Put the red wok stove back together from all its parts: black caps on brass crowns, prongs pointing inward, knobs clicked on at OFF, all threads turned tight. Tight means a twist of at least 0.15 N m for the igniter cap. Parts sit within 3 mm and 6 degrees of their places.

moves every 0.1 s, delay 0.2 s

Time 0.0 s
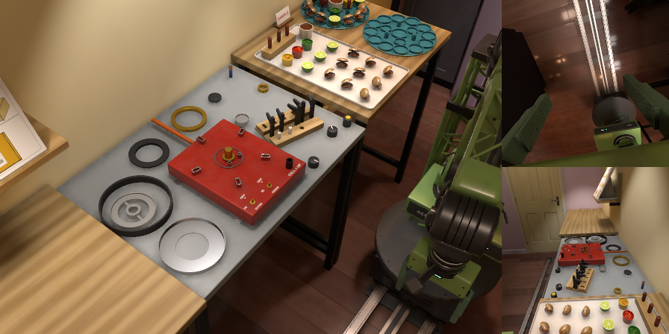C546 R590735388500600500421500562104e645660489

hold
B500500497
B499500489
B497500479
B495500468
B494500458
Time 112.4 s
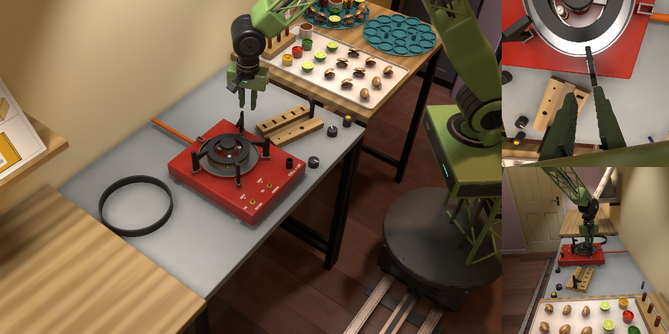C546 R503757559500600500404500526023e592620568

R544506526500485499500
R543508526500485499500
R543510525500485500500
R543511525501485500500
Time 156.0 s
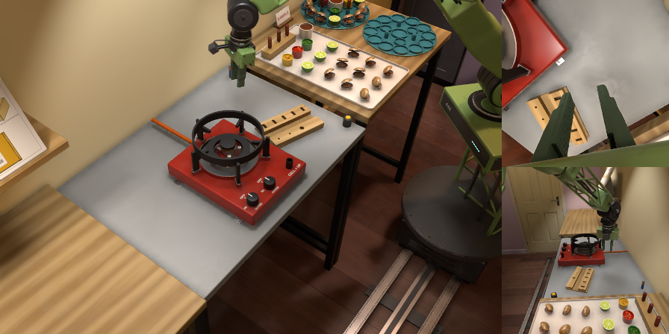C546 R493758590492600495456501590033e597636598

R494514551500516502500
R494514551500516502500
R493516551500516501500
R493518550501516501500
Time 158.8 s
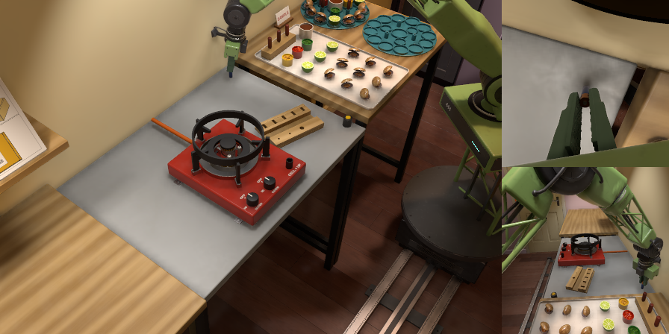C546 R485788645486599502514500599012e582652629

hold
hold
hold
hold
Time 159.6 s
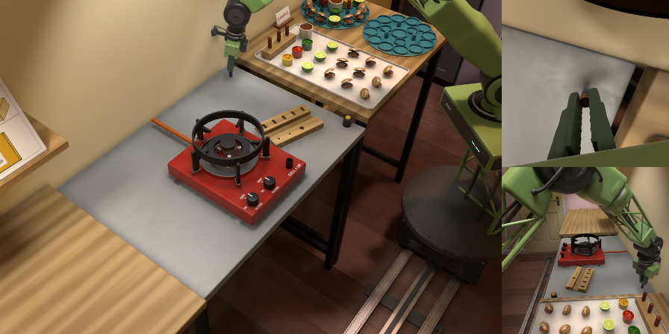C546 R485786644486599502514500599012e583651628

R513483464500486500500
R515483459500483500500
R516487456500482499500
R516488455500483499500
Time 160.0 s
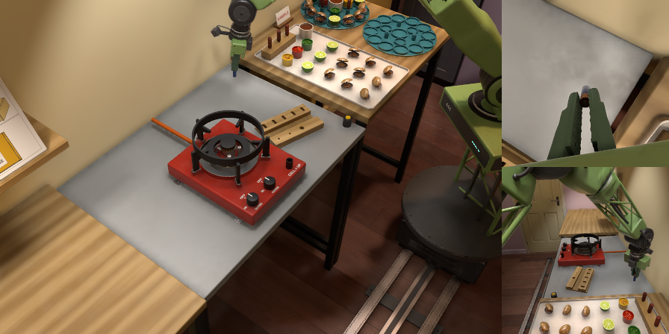C546 R490778632486599500496500600012e588645623

R516489456499483500500
R516489457499482500500
R517490456500482500500
R516491456500482499500
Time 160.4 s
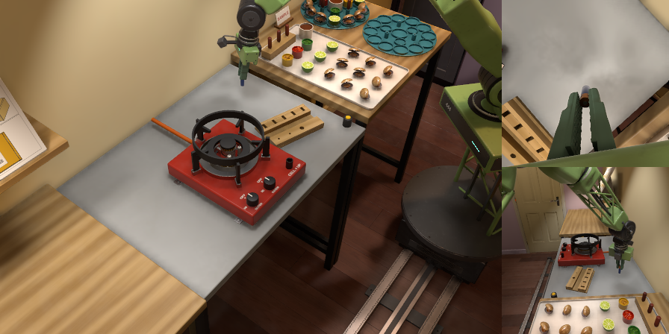C546 R497773612486599496469500595012e594638612

R516492456500483499500
R516493457499483500500
R517492456499482500500
R516492457500482500500
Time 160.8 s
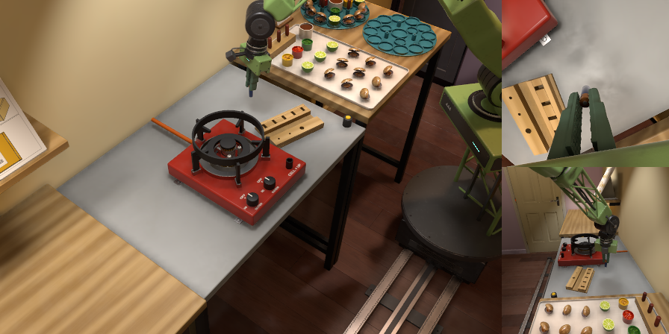C546 R504769592489599493444500583012e600633603

R516494456500483500500
R517493456499483500500
R517493456499482500500
R516494457500482500500
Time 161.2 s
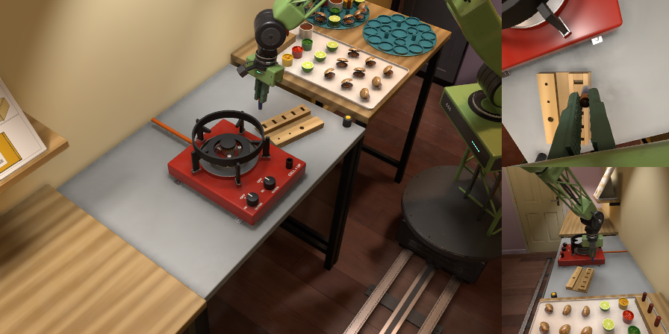C546 R512766573491599490424500565012e605630593

R516495457500483499500
R517496457500483499500
R517497456500482500500
R517497456499482500500
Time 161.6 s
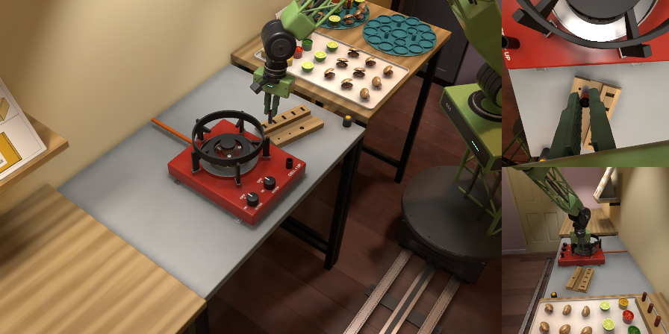C546 R519763553494599488409500542012e609628584

R516498457499483500500
R516499458500483500500
R515502460500484500500
R513505466500486500500
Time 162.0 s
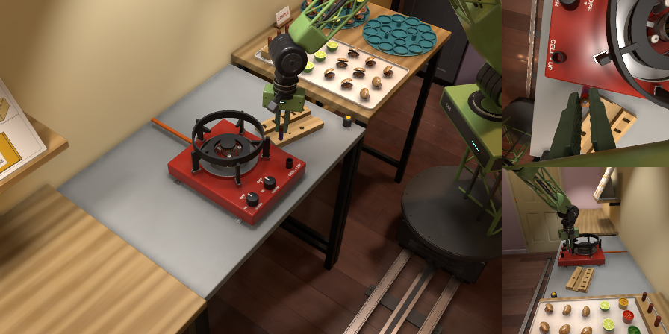C546 R526762534498599486401500516012e613627574

R509508477499490500500
R505508488499495500500
R502505496
hold
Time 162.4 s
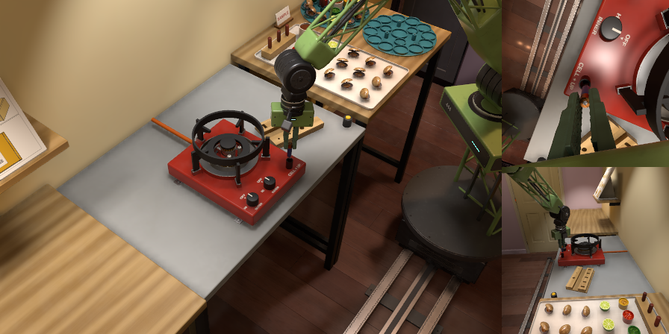C546 R531765521500599486400500497012e614629566

hold
R500500500
R500501500
R500505500
R500509501
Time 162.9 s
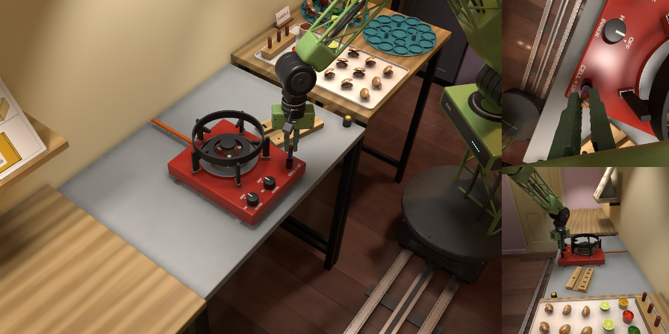C546 R532766520500599486400500497012e613629565

R500512501
R500512500
R499513499
R500512500
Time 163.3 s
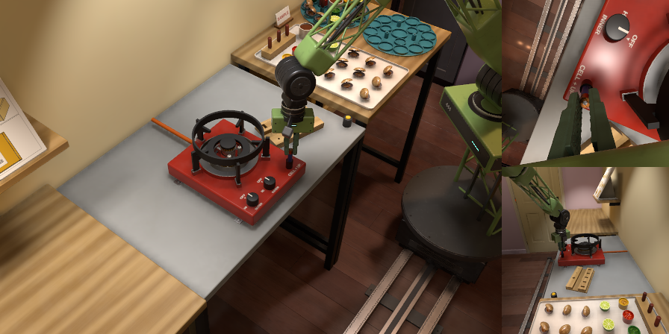C546 R532769521500599486400500497012e612631564

R500509500
R500505500
R500503500
hold
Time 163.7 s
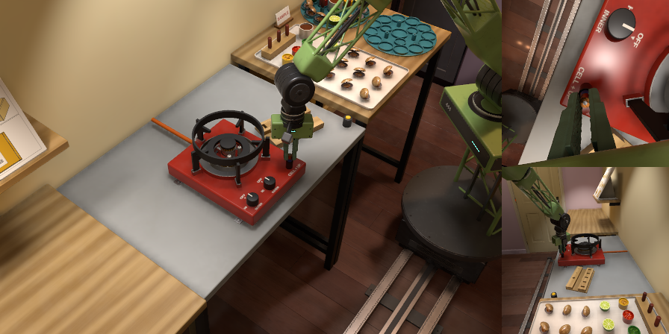C546 R531774521500599486400500497012e609633563

hold
R500501500500500500511
hold
hold
hold
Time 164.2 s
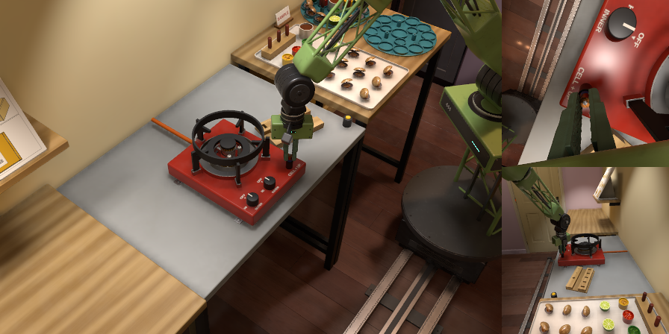C546 R531775521500599486400500497012e609633563

hold
hold
hold
hold
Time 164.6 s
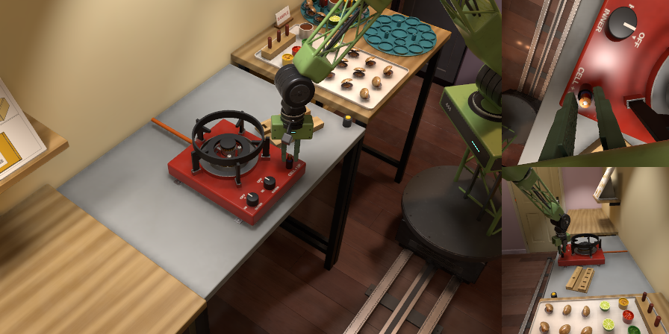C546 R531775521500599486400500497023e609633563

R500492500
R501484502
R506481507500501500500
R511484514501502500526
R520487524502504500500
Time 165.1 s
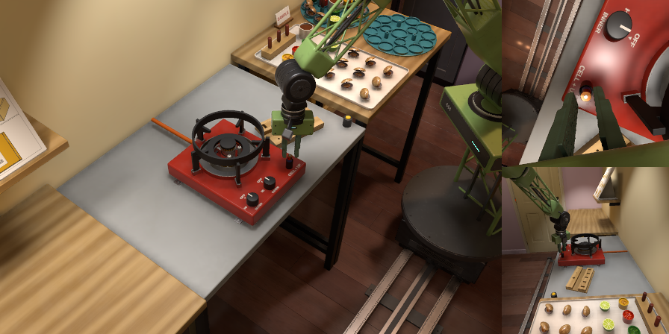C546 R532770521500599486400499497023e611631564

R527491532502506499500
R530496537503506499500
R531500539503506500500
R532502539503506500500
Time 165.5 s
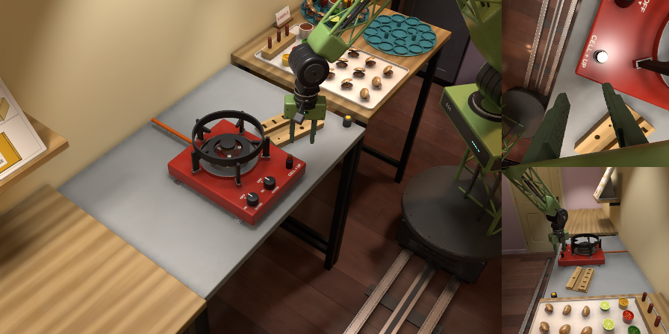C546 R542766533499599488400500504049e619624570

R532504539503506499500
R532507538503506499500
R532509538503506499500
R531510538503506499500
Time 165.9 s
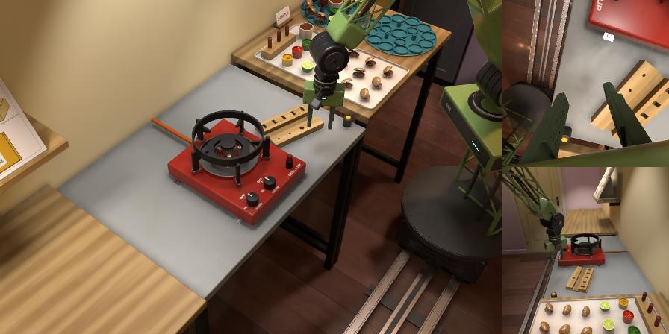C546 R556767550499600492401500514049e628617578

R531511538503506499500
R531513537503506499500
R530516536503506499500
R527518532503506499500
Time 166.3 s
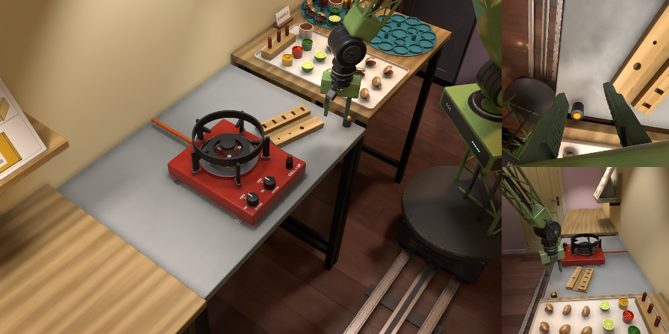C546 R570772567499600496403500523049e633613586

R523519527502504499500
R514517517501502499500
R507512509
R503507503501501500500
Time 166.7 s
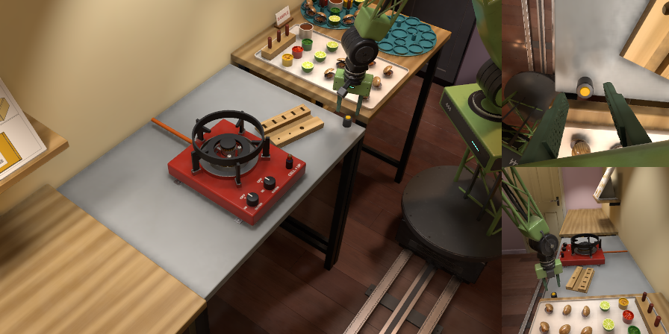C546 R581780580500600499405500530049e632613591

hold
hold
hold
R499507500
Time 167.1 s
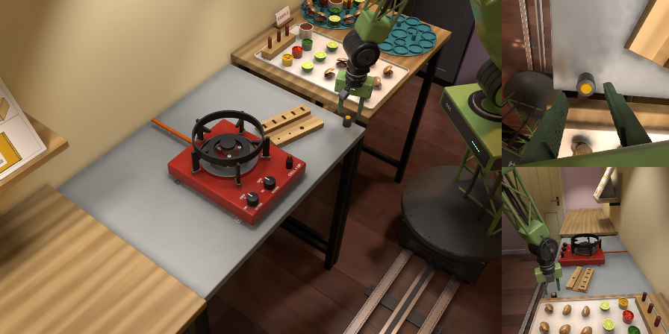C546 R582782581500600500405500531049e630614591

R499515500
R499520500
R500520500
R500516500
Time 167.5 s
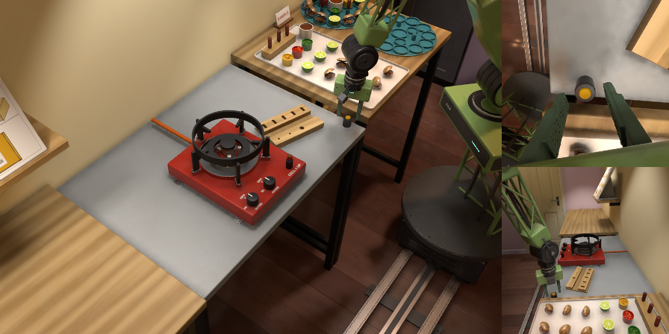C546 R582786582500600500405500531049e626616590

R500510500
hold
hold
R500500500500500500473
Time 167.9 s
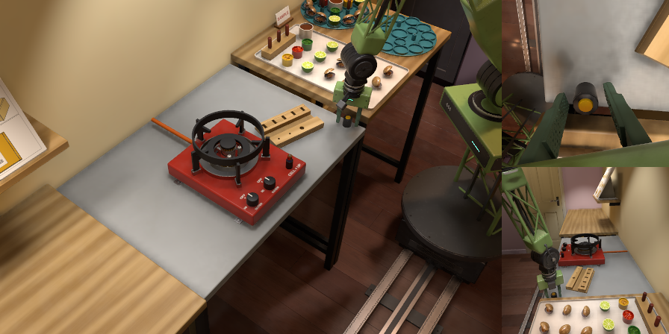C546 R582793582500600500405500531049e620620589

hold
hold
hold
hold
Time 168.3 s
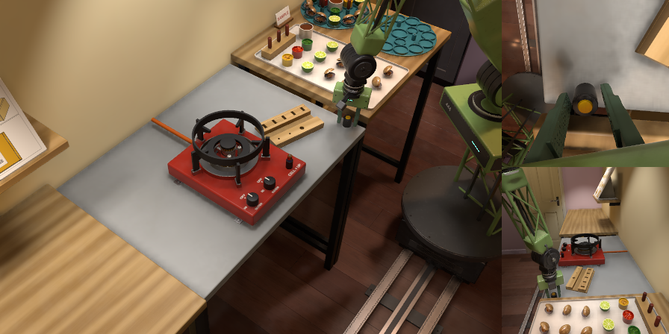C546 R582793582500600500405500531036e619620589

hold
R500500500500500500493
R500500500500500500504
hold
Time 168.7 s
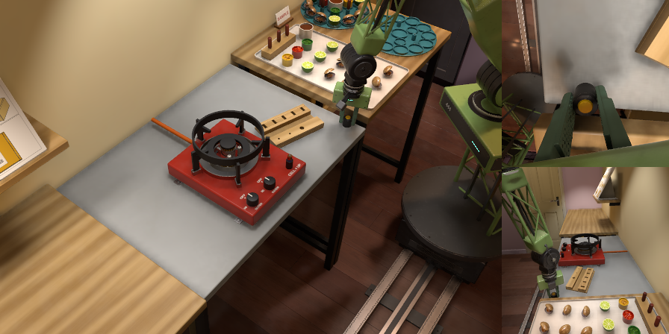C546 R582793582500600500405500531028e619620589

hold
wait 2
R499492499500499500500
R497484497500498500500
R491478489500493500500
